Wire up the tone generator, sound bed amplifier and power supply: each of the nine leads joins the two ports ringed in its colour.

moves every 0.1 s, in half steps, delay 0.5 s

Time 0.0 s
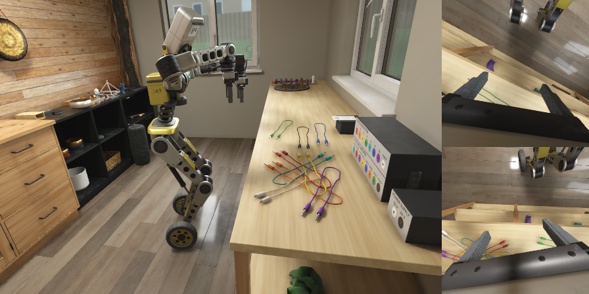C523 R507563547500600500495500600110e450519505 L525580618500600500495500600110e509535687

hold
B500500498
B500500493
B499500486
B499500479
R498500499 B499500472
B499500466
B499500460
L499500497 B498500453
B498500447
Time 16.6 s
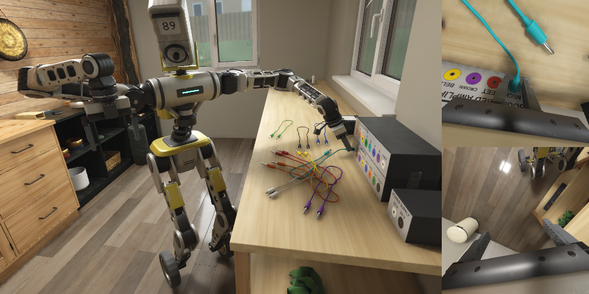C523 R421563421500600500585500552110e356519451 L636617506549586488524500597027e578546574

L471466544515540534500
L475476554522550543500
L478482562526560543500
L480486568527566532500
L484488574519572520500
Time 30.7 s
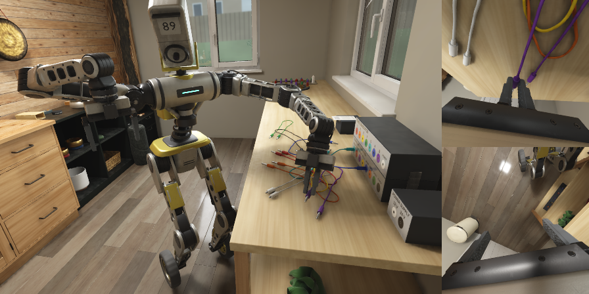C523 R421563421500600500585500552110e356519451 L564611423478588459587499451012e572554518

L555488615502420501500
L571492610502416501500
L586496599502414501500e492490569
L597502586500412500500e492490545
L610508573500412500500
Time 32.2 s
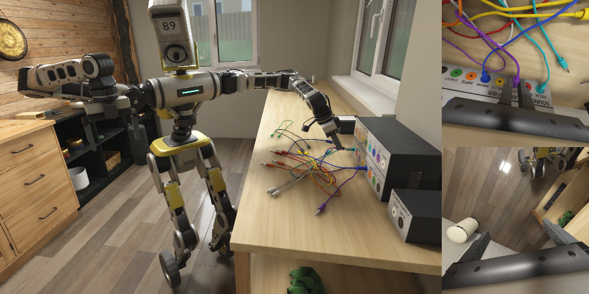C523 R421563421500600500585500552110e356519451 L616607487547588489523500597012e580547564

L505518498501500498500
L512536497
L515544496499500497500
L515542496498498495500
L515528496
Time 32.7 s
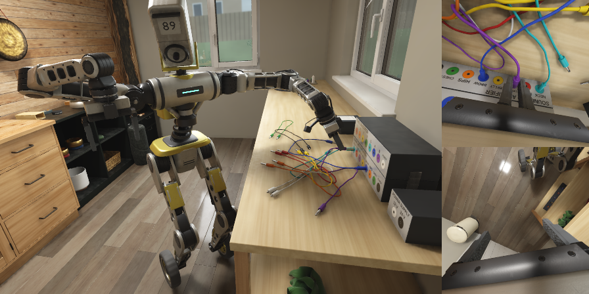C523 R421563421500600500585500552110e356519451 L618607487547588489522500598012e580547563

L518512495
L520502496
L520500496
hold
L505498498
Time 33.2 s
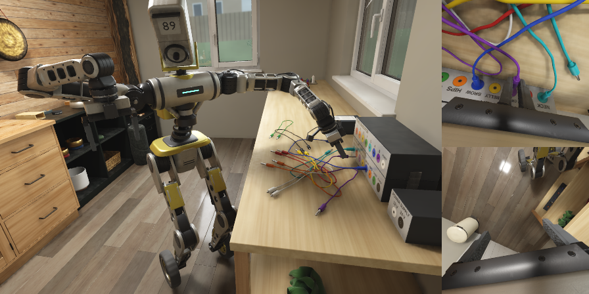C523 R421563421500600500585500552110e356519451 L622617486549586489521500598012e580550560

hold
L500500500
hold
hold
hold
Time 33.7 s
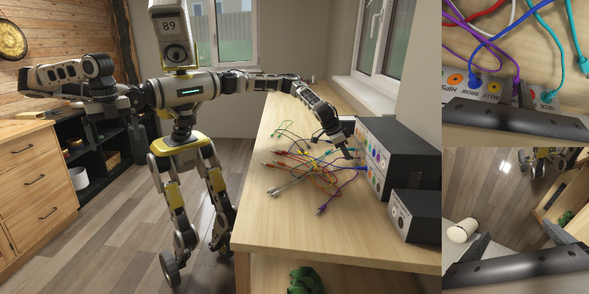C523 R421563421500600500585500552110e356519451 L625617485549586489521500598012e581550558

hold
L518500495e501494487
L537500491
L539500492
L535500492
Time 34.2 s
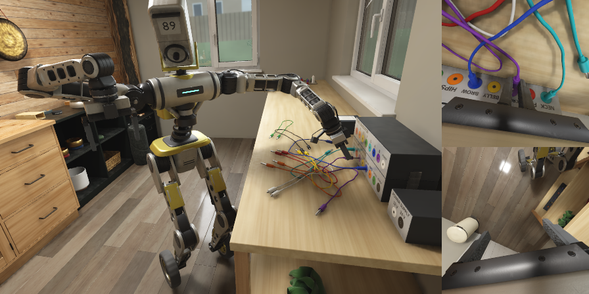C523 R421563421500600500585500552110e356519451 L625617485549586489521500598012e581550558

L528500493
hold
L505500498
L498500499
hold
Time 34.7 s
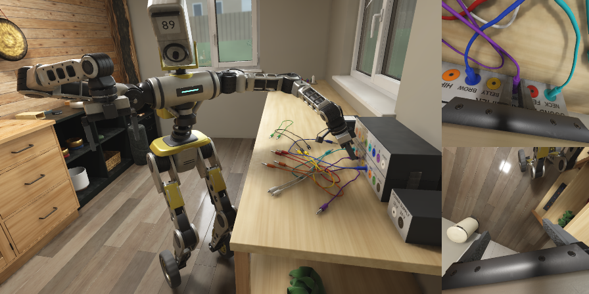C523 R420563421500600500585500552110e356519451 L631617484548587490521500598012e581550555

L498500499
hold
hold
L498500499500500500516
hold
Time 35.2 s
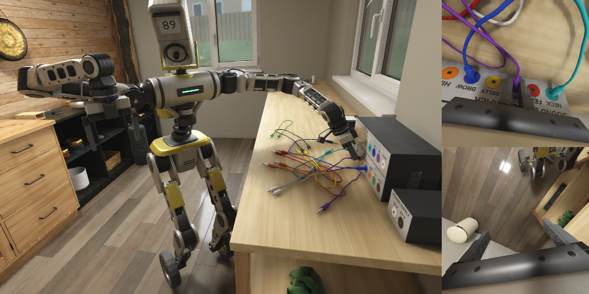C523 R421563421500600500585500552110e356519451 L631617484549587490521500598012e581550555

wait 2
L497494503
L492486503
L484472506499502502500
L473460510500506504500
L468454523505514513500
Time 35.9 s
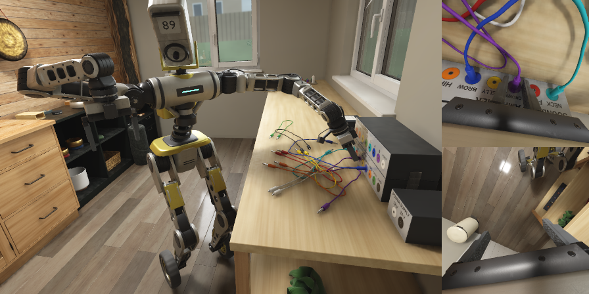C523 R421563421500600500585500552110e356519451 L631617483549587489521500598028e581550555

L460458539510526527500
L457468555515538540500
L457478570520550547500
L458484582524560544500
L457490593524566533500
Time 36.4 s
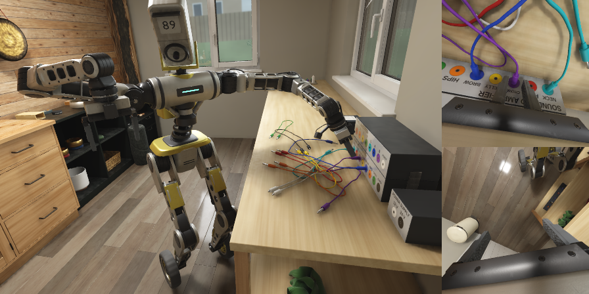C523 R421563421500600500585500552110e356519451 L626610485546588488524500597028e580547561

L457496597516570518500
L460502596503572503500
L466506588484570492500e444496613
Re500504500 L471508573465562486500e423502623
L473512558449554486500
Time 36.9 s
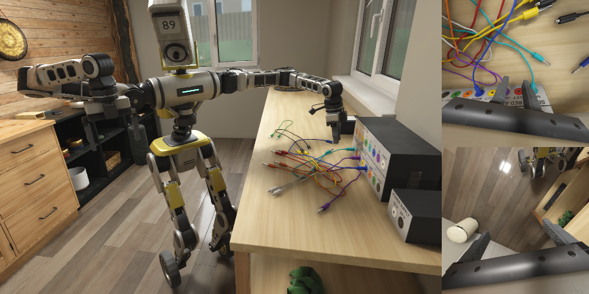C523 R421563421500600500585500552110e356519451 L615603503508599493563500577028e578544573

L475512546438548487500
L477512540438540491500
L481512535447534495500
L486516526460526497500
L491516514474516499500
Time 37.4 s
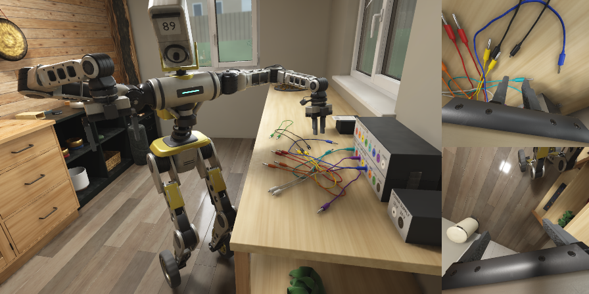C523 R421563421500600500585500552110e356519451 L607604525505598482595501530028e566544596

L495510506487508500500
hold
hold
hold
L501514494502502501500
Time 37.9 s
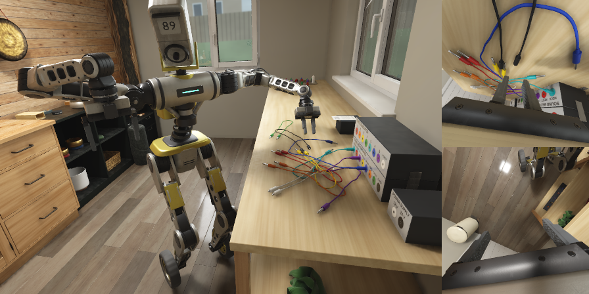C523 R421563421500600500585500552110e356519451 L601608535496577436600500495028e547549614

L499530488
L499542482501504498500
L499546482e520510485
L501540489e517512486
L500532496e508510493
